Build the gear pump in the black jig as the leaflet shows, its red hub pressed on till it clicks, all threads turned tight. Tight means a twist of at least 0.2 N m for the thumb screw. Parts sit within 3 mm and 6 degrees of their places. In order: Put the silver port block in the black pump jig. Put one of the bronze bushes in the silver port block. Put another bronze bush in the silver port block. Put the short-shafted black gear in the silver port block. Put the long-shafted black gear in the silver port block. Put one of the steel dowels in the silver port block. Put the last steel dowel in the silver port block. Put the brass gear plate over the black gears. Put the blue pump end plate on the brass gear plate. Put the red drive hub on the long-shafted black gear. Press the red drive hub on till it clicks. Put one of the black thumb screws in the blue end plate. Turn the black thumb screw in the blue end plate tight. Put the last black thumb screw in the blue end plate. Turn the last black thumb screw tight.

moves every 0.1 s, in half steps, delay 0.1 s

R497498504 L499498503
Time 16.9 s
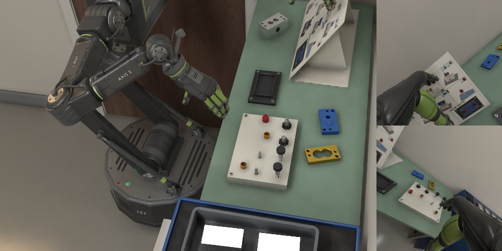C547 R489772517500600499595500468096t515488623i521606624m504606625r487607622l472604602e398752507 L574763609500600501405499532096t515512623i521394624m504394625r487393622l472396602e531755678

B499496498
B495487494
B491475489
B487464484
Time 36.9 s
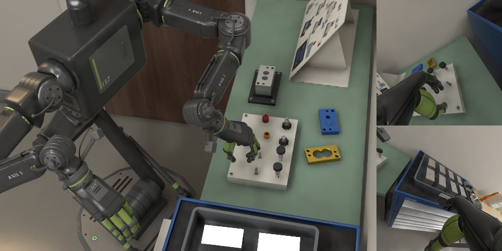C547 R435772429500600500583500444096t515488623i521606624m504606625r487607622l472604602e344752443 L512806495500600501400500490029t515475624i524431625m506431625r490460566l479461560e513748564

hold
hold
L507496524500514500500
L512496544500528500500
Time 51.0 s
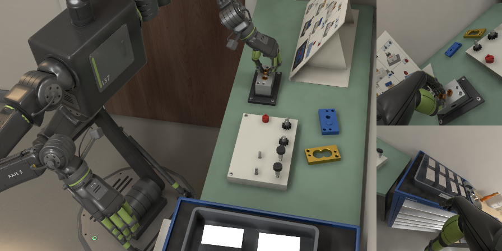C547 R435772429500600500583500444096t515488623i521606624m504606625r487607622l472604602e344752443 L537806583500600501403500525009t515465624i524442625m506440625r490457556l478458551e495745664

Lt500502500i500499500m500499500
Lt500503500i500497500m500497500
Lt500504500i500496500m500496500
hold
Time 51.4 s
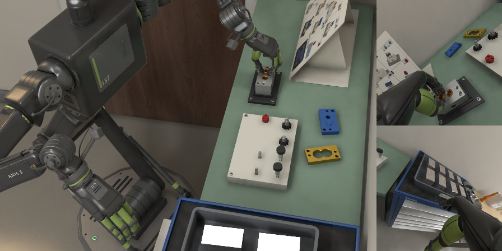C547 R435772429500600500583500444096t515488623i521606624m504606625r487607622l472604602e344752443 L537806583500600501403500525013t515467624i524440625m506437625r490457556l478458551e495745664

Lt500503500
Lt500503500
L498498500
L498484500t500502501i501498501
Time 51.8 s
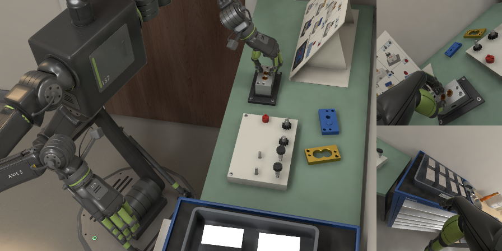C547 R435772429500600500583500444096t515488623i521606624m504606625r487607622l472604602e344752443 L537806584500600501403500525018t515470623i524438625m506436625r490457556l478458551e495745664

L500466502t500500501
L500460502i500498500r500501502l500501501
L498466500r500502506l501502505
L498480500t500501500r500501505l500502504
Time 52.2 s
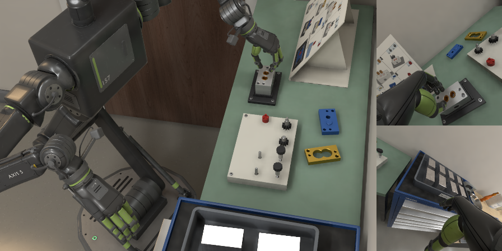C547 R435772429500600500583500444096t515488623i521606624m504606625r487607622l472604602e344752443 L537799584500600501403500525020t515471624i524436625m506435625r490458557l478459551e495744664

Lr500501503l501501506
Lr500502504
Ll501501504
Lr500500501l500500501
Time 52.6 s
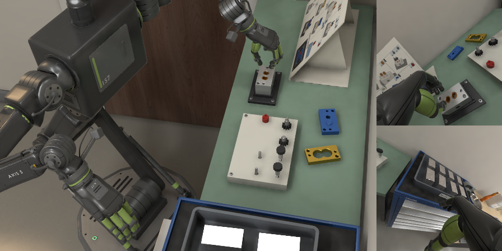C547 R435772429500600500583500444096t515488623i521606624m504606625r487607622l472604602e344752443 L537798584500600501403500525021t515472624i524435625m506435625r490460563l479461558e495744664

Lt500504501i499494502m500503498r500498500
Lt500516503i497480503m499515486r500498500
Lt500530501i494469500m499521468r500500502
Lt500534498i495468497m500516457r500500502l500500501
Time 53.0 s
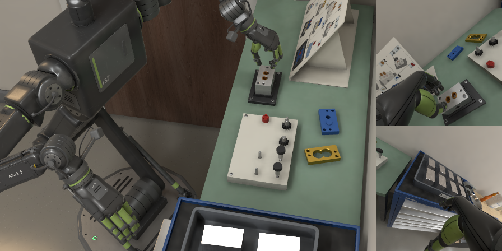C547 R435772429500600500583500444096t515488623i521606624m504606625r487607622l472604602e344752443 L537798584500600501403500525033t514482627i522421628m506446615r490459564l478461559e495744664

Lt501524496i494479496m501506470
Lm501501486r500500501
Lm500500495
Lm500499496
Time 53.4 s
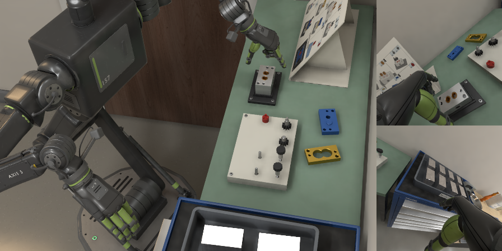C547 R435772429500600500583500444096t515488623i521606624m504606625r487607622l472604602e344752443 L537798584500600501403500525069t515511623i516395624m506457578r490459566l478461560e495744664

Lt500501500
hold
hold
hold
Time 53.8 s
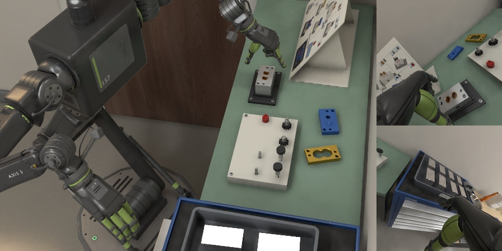C547 R435772429500600500583500444096t515488623i521606624m504606625r487607622l472604602e344752443 L537798584500600501403500525071t515512623i515396624m506456575r490459566l478461560e495744664

L503500474500502500500t500495501i500505501
L507502444500504500500t500488501i500512501
Re498500500 L512502417500506500500t500487501i500512500e567490433
L514504401500508500500t500487500i500508499e572486417
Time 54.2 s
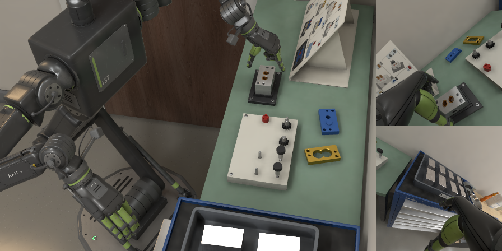C547 R435772430500600499583500444096t515488623i521606624m504606625r487607622l472604602e344752444 L538799576500600501404500527057t515504624i515406626m506456575r490459566l478461560e504743656

L513502395500508498500t500488500i500509499
L511504395498508498500t500487500i500512500
L511504395498508498500t500488500i500513500
L509502397498508498500t500489500i500512500
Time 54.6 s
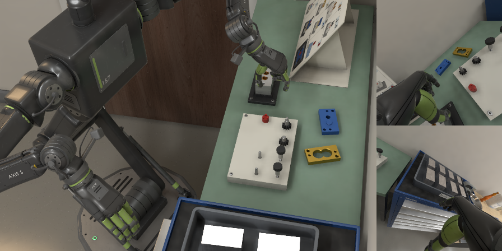C547 R435772429500600500583500444096t515488623i521606624m504606625r487607622l472604602e344752443 L541800553500600501405500533035t515488624i515419625m506456575r490459566l478461560e517742635

L509502397498508498500t500491500i500512500e534496404
L509502397498508498500t500492500i500505500e528496401
L510500401498508498500t500493500i500505500e518498407
Re498496500 L510500409498506498500t500497500
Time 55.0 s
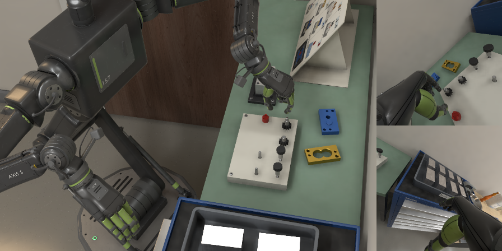C547 R435772429500600500583500444096t515488623i521606624m504606625r487607622l472604602e344751443 L543801530501600500408501538018t515477624i515431625m506456575r490459566l478461560e523741614

L507502432500504498500t500500499i500501500
L504496452498504498500t500495499i500506499m500500499r500500499l501500499
L501504478t500501500i499500500r500501500l501500500
Lt500495500i500505499r500500499l501500499
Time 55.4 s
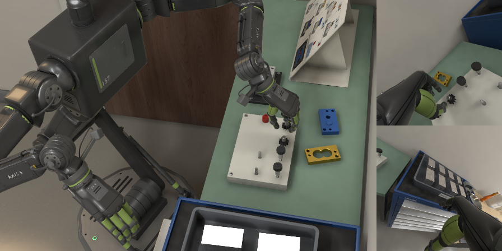C547 R435772429500600500583500444096t515488623i521606624m504606625r487607622l472604602e344752444 L545802515502600500409502541011t515473624i515435625m506456574r490460566l479461559e523741603

Lt500502500i500499500m500500501r500500501l500500501
Lt499500500i500499500
hold
hold
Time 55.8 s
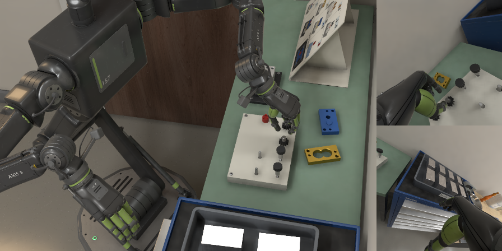C547 R435772429500600500583500444096t515488623i521606624m504606625r487607622l472604602e344752444 L545802515502600499409502541012t515473624i515434625m506456575r490460566l479461560e523741603

L500498504
hold
hold
hold
L498514504t501498500i500501500m500500499r500500499l500500499
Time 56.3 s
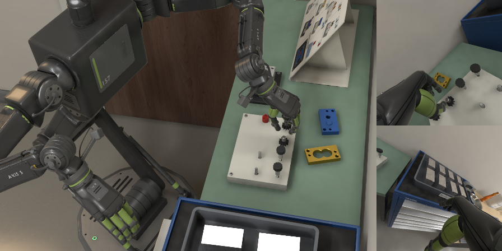C547 R435772429500600500583500444096t515488623i521606624m504606625r487607622l472604602e344752444 L545802516502600499409502541012t515473624i515434625m506456575r490460566l479461560e523741603

L498532506t501494499i501506499m500500498r500500498l500500498
L500536506502500500500t501499500i500501500m500500499r500500499l500500499
L500530504t500495499i500505499m500500499r500500499l500500499
L500520502t500501500i499499500m500500501r500500501l500500501
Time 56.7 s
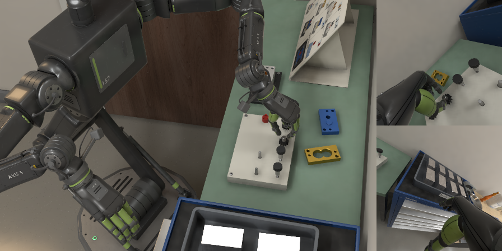C547 R435772429500600500583500444096t515488623i521606624m504606625r487607622l472604602e344752444 L545809516502600500409502541007t515469624i516437625m506456573r490460565l478461559e523745602

L500512502t500496499i500504499m500500499r499500500l501500500
Lt500502501i500498501m500500501r500500501l501500501
Lt500496499i500504499m500500499r500500499l500500499
Lt500499501i500501501m500500501r500500501l500500501
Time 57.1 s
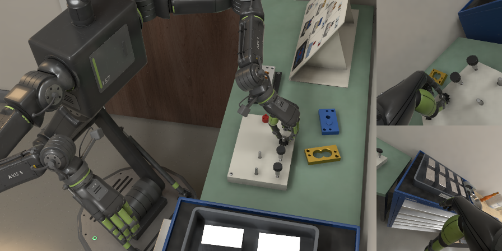C547 R435772429500600500583500444096t515488623i521606624m504606625r487607622l472604602e344752444 L545810516502600500409502541004t515467623i516440624m506457573r490460565l479461559e523746602

Lt500498501i500502501m500500501
Lt500499501i500501501r500500501
Lt500496500i501505500
Lt500495500i501505500
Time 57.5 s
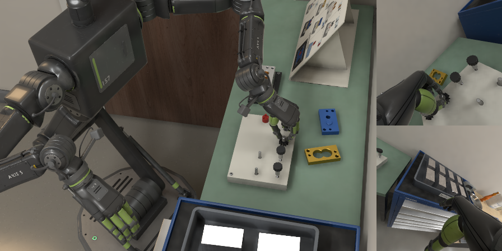C547 R435772429500600500583500444096t515488623i521606624m504606625r487607622l472604602e344752444 L545810516502600500409502541002t515466624i516441626m506457574r490460566l479461560e523746602

Lt500499500i500502500
Lt500494498i500506498m500500499r500500499l500500499
Lt501488496i502511495m500500497r500500497l500500497
Lt501485495i502514494l501500497
Lm500500497r500500497
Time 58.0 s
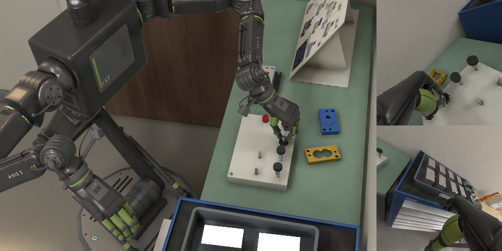C547 R435772429500600500583500444096t515488623i521606624m504606625r487607622l472604602e344752444 L545810516502600500409502541000t515465624i516443625m506456572r490460564l478461558e523746602

Lt501485495i502514495m500500497r500500497l501499498
Lm500500497l501500498
Lm500500497r500500497l500500498
L498496502t502485495m500500497r500500497l500500498
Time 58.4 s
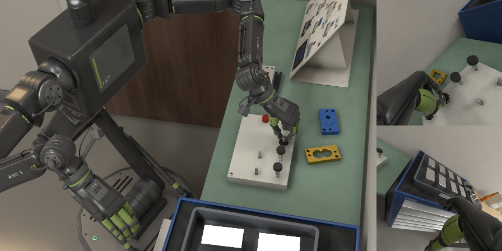C547 R435772429500600500583500444096t515488623i521606624m504606625r487607622l472604602e344752444 L545810516502600500409502541000t515464624i516443625m506456569r490460561l479460555e523746602

L498486502
L500472502m500500497r500499497l500499498
L500464504
L498460508
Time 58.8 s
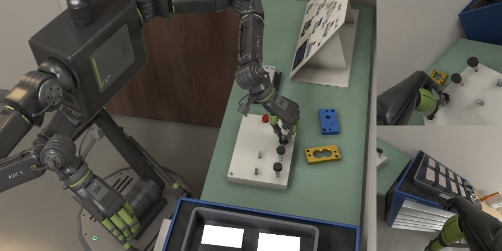C547 R435772429500600500583500444096t515488623i521606624m504606625r487607622l472604602e344752444 L545807516502600500409502541000t515464624i516443625m507456565r490459558l479459553e523744603

L495454524m500499498r499499499l500499498
L492452546
L487466575
L484482593r500498499
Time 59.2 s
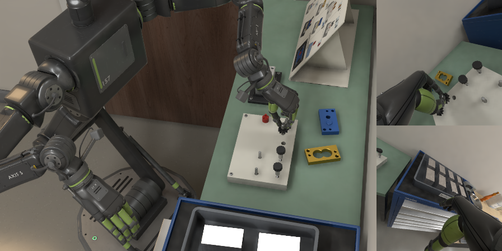C547 R435772429500600500583500444096t515488623i521606624m504606625r487607622l472604602e344752444 L544798523502600500409502541000t515464624i516443625m507455563r490458556l478458551e523740613

L485490601e479492601
L485490603
L485490601500500500500
L485490601
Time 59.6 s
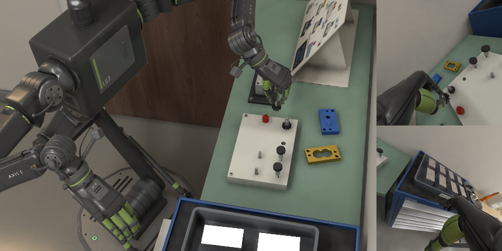C547 R435772429500600500583500444096t515488623i521606624m504606625r487607622l472604602e343751444 L540796544502600500409502541000t515464624i516443625m507455563r490457556l478458551e517740634

L487492601
L487490601
L486490597
L486494591
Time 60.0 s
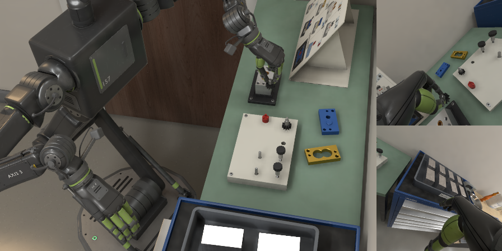C547 R435772429500600500583500444096t515488623i521606624m504606625r487607622l472604602e343751444 L538794566502600499409502541000t515464624i516443625m507455563r490457556l478458551e504742655

L489506567
L494518538
L497516516
hold
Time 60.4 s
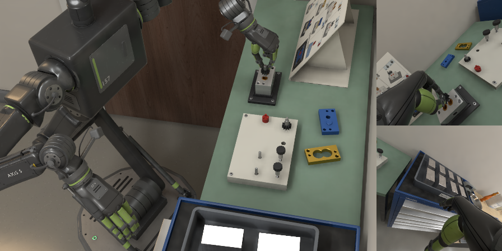C547 R435772430500600500583500444096t515488623i521606624m504606625r487607622l472604602e343751444 L536796578502600499409502541000t515464624i516443625m507455563r490457556l478458551e495744664

L500500500
hold
hold
hold
L498500500498500500500
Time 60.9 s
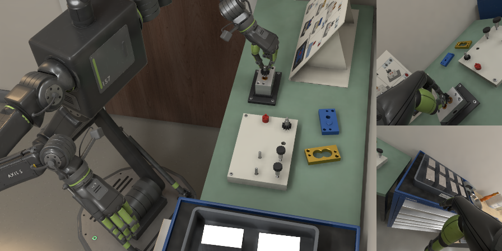C547 R435772429500600500583500444096t515488623i521606624m504606625r487607622l472604602e343751444 L536796578502600499409502541000t515464624i516443625m507455563r490457556l478458551e495744664

L498504500496500502500
L498510502
L500512502
L500514500
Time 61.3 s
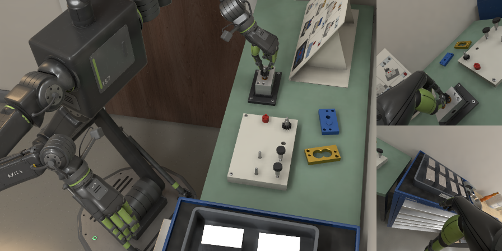C547 R435772429500600500583500444096t515488623i521606624m504606625r487607622l472604602e343751444 L536798578501600498409502541000t515464624i516443625m507455563r490457556l478458551e495745664

L500514500
L500514500
L500512500
hold
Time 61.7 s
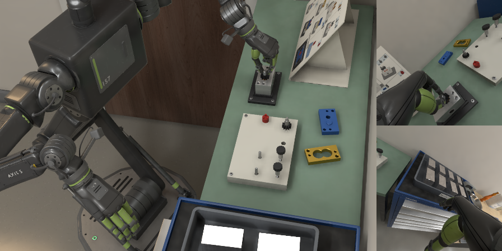C547 R435772429500600500583500444096t515488623i521606624m504606625r487607622l472604602e343751444 L536802578501600498409502541000t515464624i516443625m507455563r490457556l478458551e495745664

L498502502
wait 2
Lt502489497i502511497
Lt501496499i501504499
Lt500501500i500499500
Lt500503500i500497500
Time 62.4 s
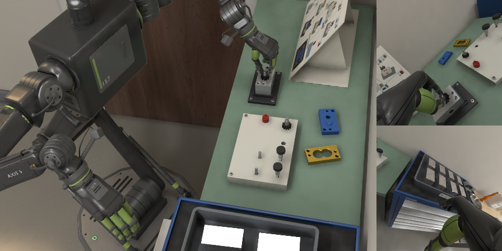C547 R435772429500600500583500444096t515488623i521606624m504606625r487607622l472604602e343751444 L536802578501600498409502541001t515465624i516442626m507455563r490457556l478458551e495745664

Lt500505500i499495500
Lt500506500i499494499m500502503r500502504l500501504
Lt500504500m500503505l500501503
Lm500500506r500502507l501502505
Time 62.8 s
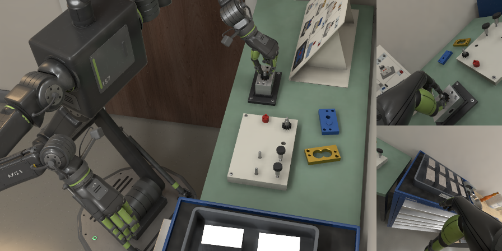C547 R435772429500600500583500444096t515488623i521606624m504606625r487607622l472604602e343751444 L536802578501600498409502541009t515470624i515437625m507456565r490458558l478459553e495745664

L500496500m500500504r500500504l500501502
L500486500r500500504l500500502
L498474500m500500502l500500502
L498468502m500500502r500500502
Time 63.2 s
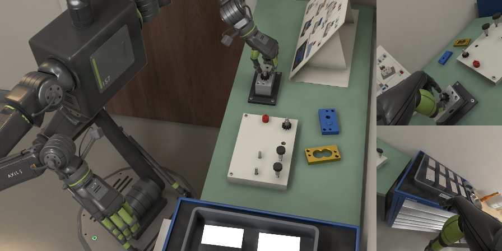C547 R435772429500600500583500444096t515488623i521606624m504606625r487607622l472604602e343751444 L536800578501600498409502541010t515471624i515434625m507457570r490459564l478460556e495745664

L500468500t500501500i500499500r500500502
L502468492m499500502l501500502
L507472476t500501500m499500502r500501501
L516486447m500500502e548484454
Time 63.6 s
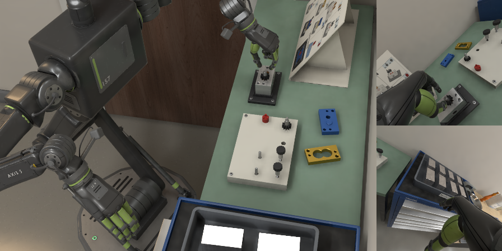C547 R435772429500600499583500444096t515488623i521606624m504606625r487607622l472604602e343751444 L536794577501600498409502541012t515472624i515433625m506457572r490459566l479460558e497744662

L524500419502500500500m500499502e571478429
L528508407l500501501
L528512403
L526510403500500498500
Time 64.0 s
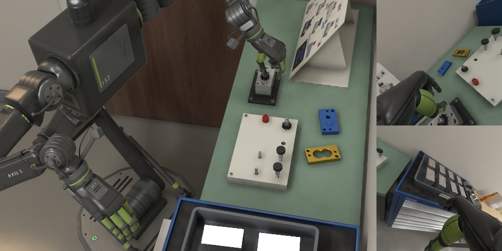C547 R435772429500600500583500444096t515488623i521606624m504606625r487607622l472604602e343751444 L541794560501600499409501541012t515472624i515433625m506457574r490460566l479461560e512740644

L526508405
L524508409
L520510415e530496413
L515518439
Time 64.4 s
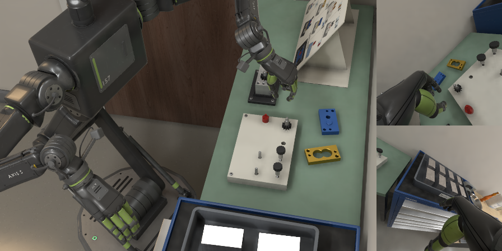C547 R435772429500600499583500444096t515488623i521606624m504606625r487607622l472604602e344751444 L547797539501600500409501541012t515472624i515433625m506456574r490460566l479461560e521740624

L510524465500500498500
L504518490
hold
L498498504
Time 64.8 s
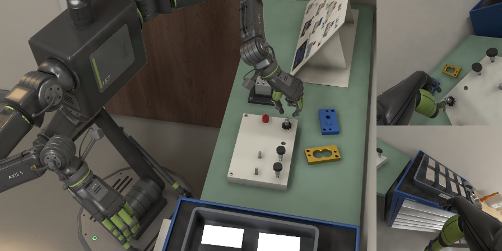C547 R435772429500600500583500444096t515488623i521606624m504606625r487607622l472604602e344752444 L549801532502600500409502541012t515472624i515433625m506456574r490460566l479461560e522741619

hold
L500502502t500498500i500503500
L500516502t500496499r500500499l500500499
L498530502t500499500r500499500
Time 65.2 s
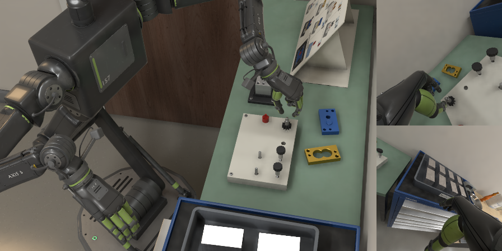C547 R435772429500600500583500444096t515488623i521606624m504606625r487607622l472604602e344752444 L549802532502600500409502541011t515471624i515434625m506456574r490460566l479461560e522742619

L498534502t500496499i500503499
L498530502t500499500i500502500r500500501
L498520502t500498500i500502500r500501500
L498512502t501494499i501507499m500500497r500500497l501499498
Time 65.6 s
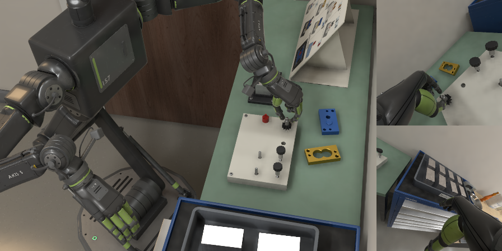C547 R435772429500600500583500444096t515488623i521606624m504606625r487607622l472604602e344752444 L548809532502600500409502541006t515468624i515437625m506456574r490460566l478461559e522745618

Lt500499500i500501500m499500500r500500499l501500500
Lt500495499i500505499m500500499r500500499l501500500
Lt501491497i501508497m500500497r500500497l500499498
Lt501489497i502510497r500500497l500500497
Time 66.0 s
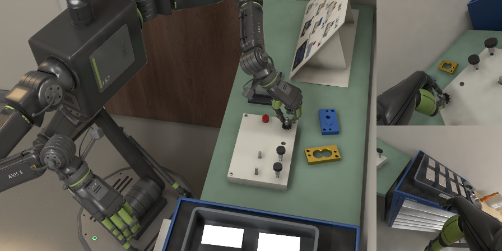C547 R435772429500600500583500444096t515488623i521606624m504606625r487607622l472604602e344752444 L548810532502600500409502541001t515465623i516441624m506456573r490460565l479461558e522746618

Lt501489497i502510497m500500497r500500497l501500497
Lm500500497r500500497l501499498
Li501510497m500500497l501499498
Lt501489496i501511496m500500497r500500497l500500498
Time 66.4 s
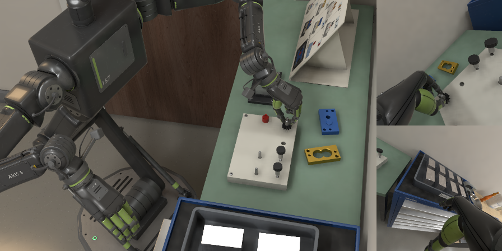C547 R435772429500600500583500444096t515488623i521606624m504606625r487607622l472604602e344752444 L548810532502600500409502541000t516464623i516442625m506456568r490460560l479460554e522746618

Lm500500497r500499497l500500498
L500496502
L500486502i502511496m500500497l500499499
L500472502m500499498r499499499l500499499
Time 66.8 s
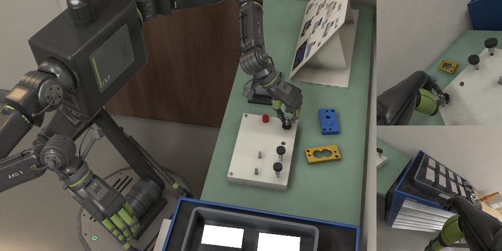C547 R435772429500600500583500444096t515488623i521606624m504606625r487607622l472604602e344752444 L548810532502600500409502541000t515464623i516442624m506456565r490459558l479460552e522745618

L498460506
L495456514500502500500e497478514
L488458545500508500500m500500499r500499499l500499499e486478551
L481462577500512500500e474484585
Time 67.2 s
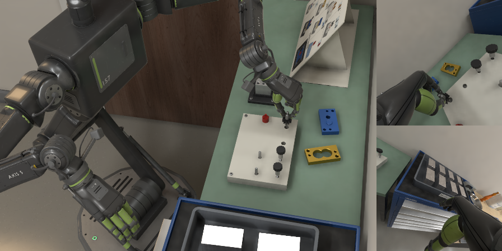C547 R435772429500600500583500444096t515488623i521606624m504606625r487607622l472604602e344752444 L548802533502600500410502543000t515464623i516442625m506455563r490458557l478459551e521741623

L478464597500516500500e461492604
L477462601498518500500e449494606
L477464601500518502500
L476464599500518502500
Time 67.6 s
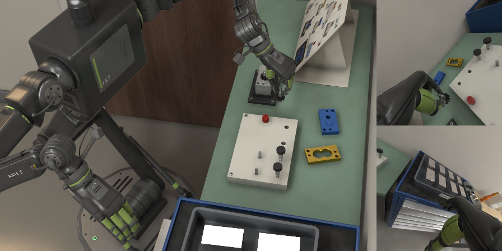C547 R435772429500600500583500444096t515488623i521606624m504606625r487607622l472604602e343752444 L543793557502600499416502554000t515464623i516442625m506455562r490458556l478458551e510740647

L478462599500516500500
L478468599500516500500
L480492591500516500500
L482520579502514500500
